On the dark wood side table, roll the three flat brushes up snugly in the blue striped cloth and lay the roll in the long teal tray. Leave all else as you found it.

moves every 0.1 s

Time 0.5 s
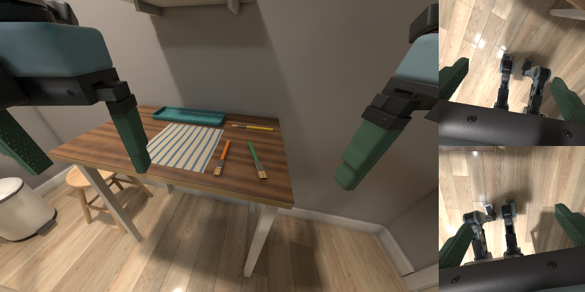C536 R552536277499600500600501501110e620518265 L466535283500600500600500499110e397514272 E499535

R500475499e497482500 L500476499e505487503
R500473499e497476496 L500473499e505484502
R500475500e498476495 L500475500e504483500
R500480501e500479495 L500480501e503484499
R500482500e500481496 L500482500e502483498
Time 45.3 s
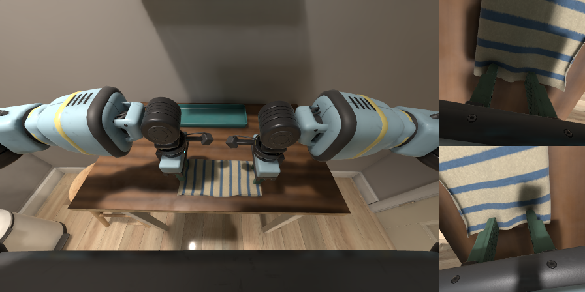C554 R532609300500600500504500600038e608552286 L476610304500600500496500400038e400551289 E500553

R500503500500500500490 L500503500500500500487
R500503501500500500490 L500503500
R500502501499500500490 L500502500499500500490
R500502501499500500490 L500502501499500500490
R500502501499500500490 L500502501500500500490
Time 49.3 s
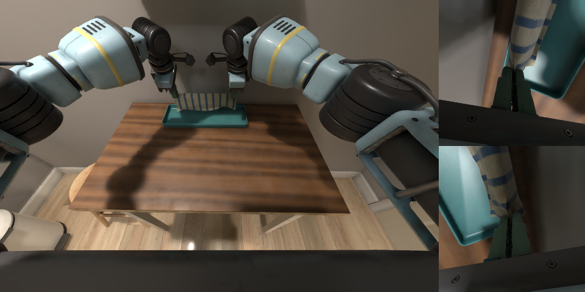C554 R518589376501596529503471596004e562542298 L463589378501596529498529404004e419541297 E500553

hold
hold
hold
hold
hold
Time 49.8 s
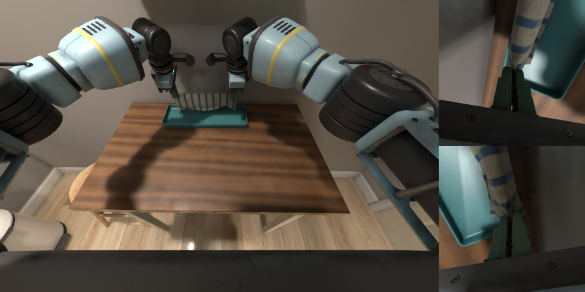C554 R518589376501596529502471596004e562542298 L463589378501595530498530405004e419542297 E500553

hold
hold
hold
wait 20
R500501500 L500501501
R500507502 L500507503
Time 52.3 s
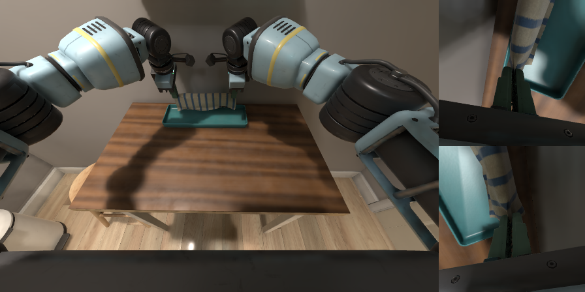C554 R518589376501596529503471596004e563542298 L463589378501595530498530405004e419542297 E500553

R500513504 L500513504
R500519504 L499520504
R500522500500499500500 L499522501
R500521492499499500500 L499520492498500500500
R501515485498500499500e515504501 L499515484497500500500
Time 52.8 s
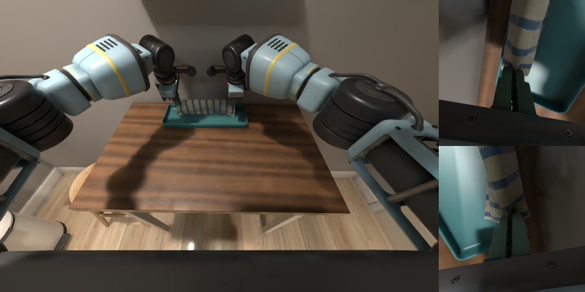C554 R518598376500596529502471596004e563547298 L463599378501596529497529404004e420547297 E500553

R502511478496500499500e518501501 L499511478495499500500e485502496
R500508474494500500500e518501500 L500508474494499500500
R500505473493501501500 L500504474494500500500
R500506475493501500500 L500506476493500500500
R500509485494500500500 L500508485493500500500
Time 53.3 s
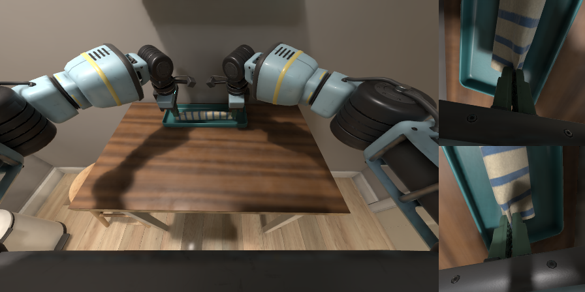C554 R518602365501598520502480598004e571548297 L462603366500598520498520402004e412548295 E500553

R500511494494500500500 L500511494494500500500
R500509499495500500500 L500509499496500500500
R500504501 L500505500498500500500
R500501500 L500502500
hold
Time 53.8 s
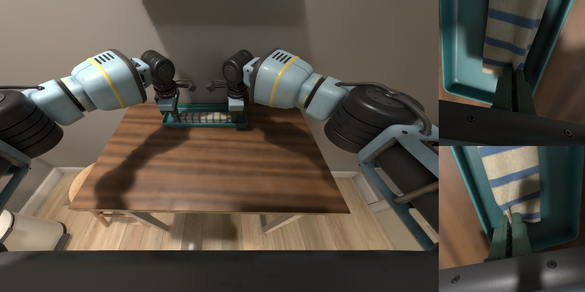C554 R518606362500599513502487599004e569550297 L462607363500599512498512401004e414549295 E500553

hold
hold
R500501500500500500512 L500500500500500500512
hold
hold
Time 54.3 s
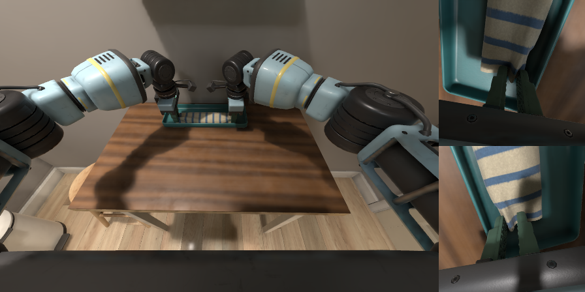C554 R518606362501599513502487599016e569550297 L462607363500599512498512401016e414549295 E500553

hold
R500496500 L500497500
R500491500 L500491500
R500483499500500500518 L500483499500500500518
R500476496 L500475496
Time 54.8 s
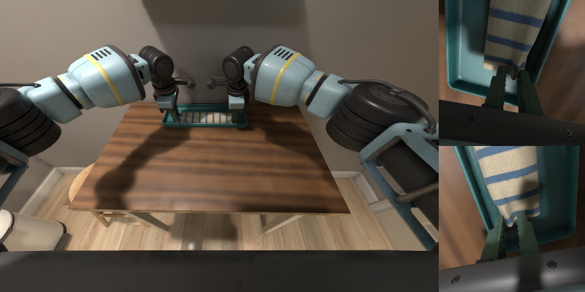C554 R518602362501599513502487599021e570548297 L462603363500599512498512401023e414548295 E500553

R500470487500500500525 L500470487500500500524
R499469476499500500500e519483499 L500469475e482483493
R499472464498500500509e525484497 L500472464499500500509e475484489
R500480453497500500500e528489496 L500479453497500500500e473489487
R500486448496500500505e527494495 L500486448496500500504e474493486
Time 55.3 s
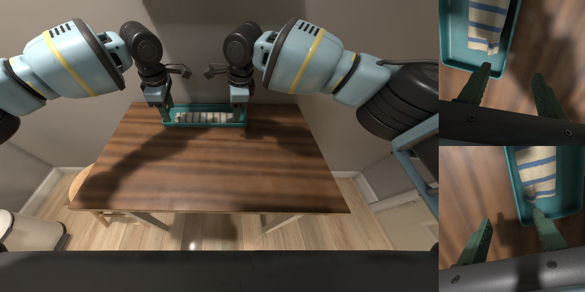C554 R518588349500599511502489599055e581540296 L462589350500599512498512401056e403540291 E500553

R499488449496500500500e522495495 L500488449496500500500
R499491459 L500491459496500500500
R500495475498500500500 L499495475
R500498489 L500498489
hold
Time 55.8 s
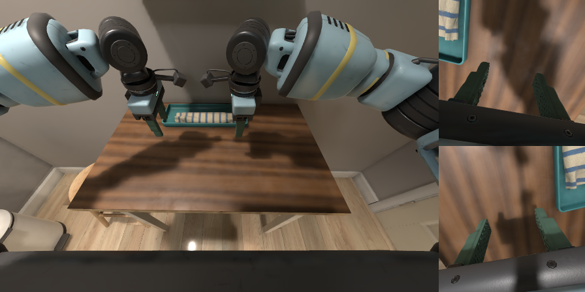C554 R518583328501600507502493600060e588538294 L461584330500600507498507400060e395538287 E500553

hold
hold
hold
hold
hold
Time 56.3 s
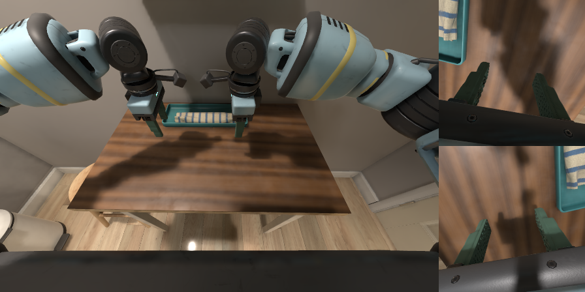C554 R517583328501600507502493600060e588538294 L461584329500600506498506400060e395538287 E500553

hold
hold
hold
hold
hold
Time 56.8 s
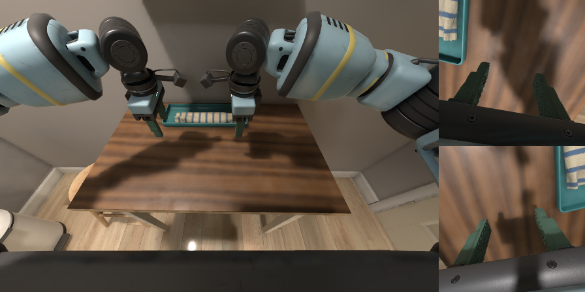C554 R517583328501600507502493600060e588538294 L461584329500600506498506400060e395538287 E500553

done
